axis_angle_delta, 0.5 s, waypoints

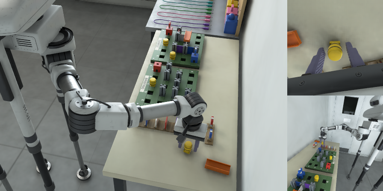R 765 -118 851, 0 0 -100, -100 9 0, 48. Base. Camera 760 -872 1807, -16 71 -69, 98 22 0

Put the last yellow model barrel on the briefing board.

position: 0.0 0.0 -0.1; gripper: 1.1
base: 0.0 0.0 0.0
